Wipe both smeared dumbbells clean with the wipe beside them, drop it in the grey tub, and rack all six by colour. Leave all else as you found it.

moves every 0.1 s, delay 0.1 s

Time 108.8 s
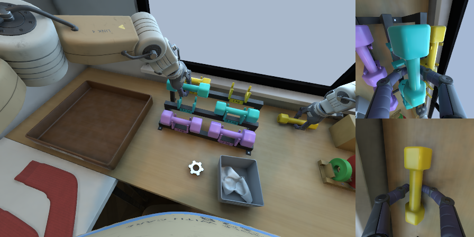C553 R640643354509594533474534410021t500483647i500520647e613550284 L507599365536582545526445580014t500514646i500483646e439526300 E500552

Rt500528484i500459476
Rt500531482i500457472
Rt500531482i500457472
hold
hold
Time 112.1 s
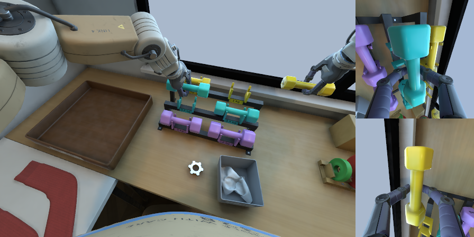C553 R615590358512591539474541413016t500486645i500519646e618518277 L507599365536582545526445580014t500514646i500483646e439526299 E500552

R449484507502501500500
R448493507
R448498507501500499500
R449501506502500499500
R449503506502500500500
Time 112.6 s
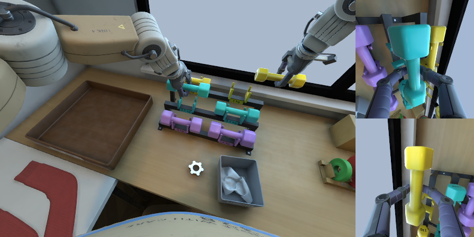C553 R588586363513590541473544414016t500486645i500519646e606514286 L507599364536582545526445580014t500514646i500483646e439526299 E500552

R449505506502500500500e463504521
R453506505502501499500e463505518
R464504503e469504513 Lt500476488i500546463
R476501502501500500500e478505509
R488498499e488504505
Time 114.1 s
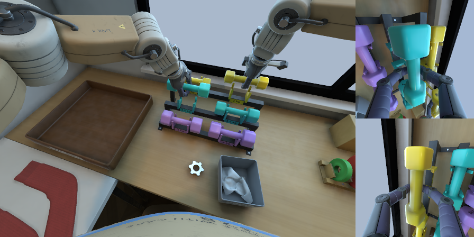C553 R563592367514589544473547416016t500486645i500519646e586517296 L507599364536582545526445580014t500514646i500483646e440526299 E500552

R499502497 L498506497500500501500
R500509496 L498518497500499502500
R500513496500501499500 L498524497
R499512497 L498519497
R498510498 L498516496
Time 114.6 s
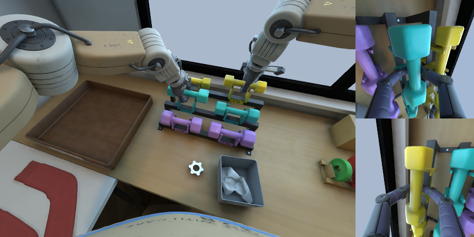C553 R564598367515588544473547416016t500486645i500519646e586520297 L507609364534583545526446580014t500514646i500484645e442531299 E500552

R499510496 L498514496
R499509497 L498512497
R499511498t500521490i500464480 L498513498501500500500t500481491i500538475
R499506497t500507497i500486495 L498508497t500493497i500515494
Rt500499500i500501500 Lt500501500i500499500
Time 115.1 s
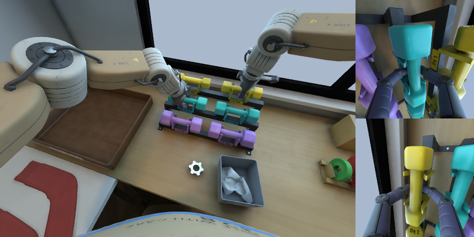C553 R564605367516588545473547416016t500485645i500518646e586525298 L508619365534582546526445579013t500514646i500485645e443539299 E500552

Rt500498500i500503500 Lt500503500i500496501
Rt500496500i500505500 Lt500504500i500495501
Rt500487500i500511500 Lt500515499i500486500
Rt500486500i500508500 Lt500513500i500485500
Rt500491500 Lt500508500i500492500
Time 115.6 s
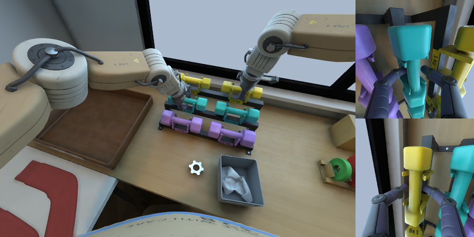C552 R564606368515588544473547416035t500475646i500526647e586525299 L507618365534582546526445579034t500525646i500475646e444539300 E500552

Rt500498500i500501500 Li500499500
hold
hold
R499498498
R498498497 L498498497
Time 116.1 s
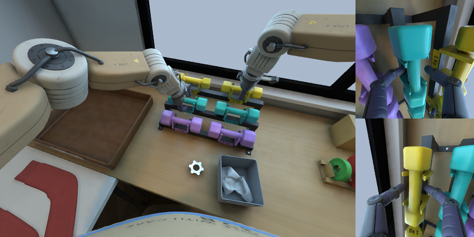C552 R564606368515588544473547416042t500470646i500529647e586525299 L507619365534582546526445579042t500530646i500471646e444539300 E500552

hold
hold
hold
hold
hold
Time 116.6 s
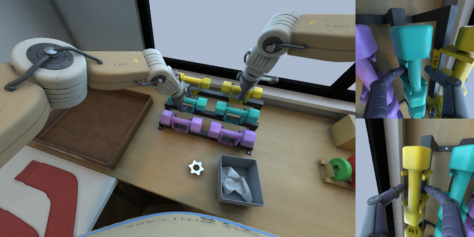C552 R564606367515588544473547416042t500470646i500529647e586525299 L507619365534582545526445579042t500529646i500471646e443539300 E500552

L499498498
R499496497t500494500i500507500 L499497498t500506500i500494501
R498489494t500491500i500509500 L496490494t500509500i500491501
R497481491 L493482490i500492500
R497475488 L490477487
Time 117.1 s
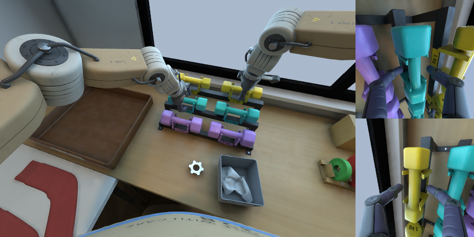C553 R563603366515588544472547416055t500464646i500535647e587524298 L506616363534582546526445579055t500536646i500465647e442538300 E500552

R500473484e506483494 L487475484
R508474477e514478489 L482475477
R517478470e523476483 L477479471
R524479466e528476478 L472480466
R526481464e529480476 L472481465
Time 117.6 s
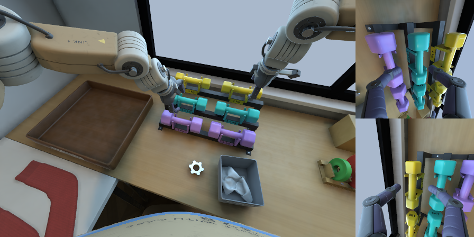C552 R568591355515588545473548416060t500461646i500538646e595513292 L498604352534582546526445579060t500538646i500462646e428527301 E500552

R527482465e530485474 L472482465
R525483468e525484473 L474484467
R519487474e519488478 L479487474
R513490482e512494486 L485491483
R506495491 L492495491
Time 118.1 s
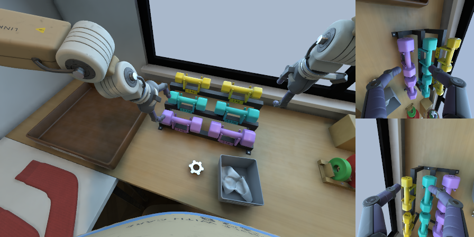C552 R581582339515588545473547416060t500461646i500538646e610504279 L485596336535582546526444579060t500538646i500462646e411518298 E500552

R501498497
hold
hold
hold
hold
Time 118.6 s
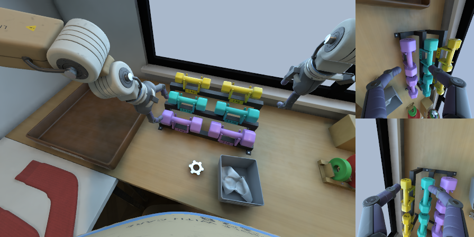C552 R582582338515588544473547416060t500461646i500538646e612504277 L484595335534582546526445579060t500538646i500462646e410517297 E500552

hold
L499499499
hold
hold
hold
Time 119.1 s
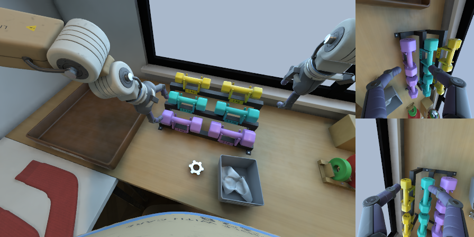C552 R582582338515588544473547416060t500461646i500538646e611503277 L484596335534582545526445579060t500538646i500462646e410517297 E500552

done
